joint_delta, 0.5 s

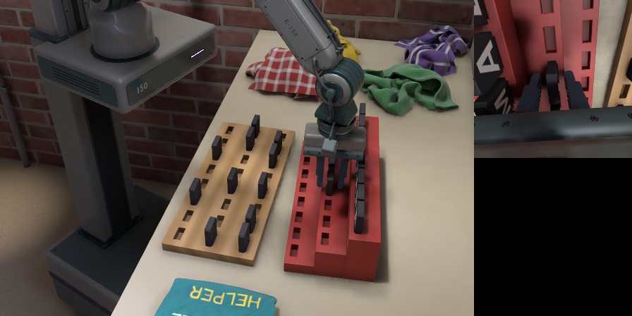R joints 12 55 12 85 -15 41 -109, 647 -41 89, 0 0 -100, -90 -43 0, 30. Torso joints 574. Base. Camera 1021 -840 821, -48 63 -61, 81 59 -3

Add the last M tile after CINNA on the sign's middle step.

R508468507509504523496500 B500500500
